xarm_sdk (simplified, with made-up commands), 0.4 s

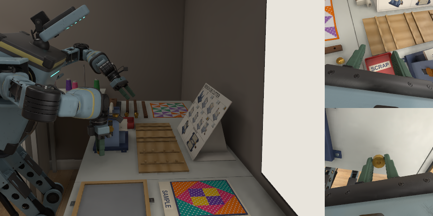R 382 -264 56, 1 0 -100, 39 -92 0, 26. L 512 241 170, 63 -31 -71, -44 -90 -1, 61. Base. Camera 491 -1409 554, 12 96 -26, 99 -12 2
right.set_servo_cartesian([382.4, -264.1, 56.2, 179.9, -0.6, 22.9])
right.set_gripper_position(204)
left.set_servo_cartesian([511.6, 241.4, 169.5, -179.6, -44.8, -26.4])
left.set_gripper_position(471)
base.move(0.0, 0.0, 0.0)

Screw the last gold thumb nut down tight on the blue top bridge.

right.set_servo_cartesian([386.0, -206.6, 130.1, 179.7, -0.6, 63.2])
right.set_gripper_position(0)
left.set_servo_cartesian([511.9, 241.8, 169.4, -179.6, -44.8, -26.4])
base.move(0.0, -0.2, 0.0)
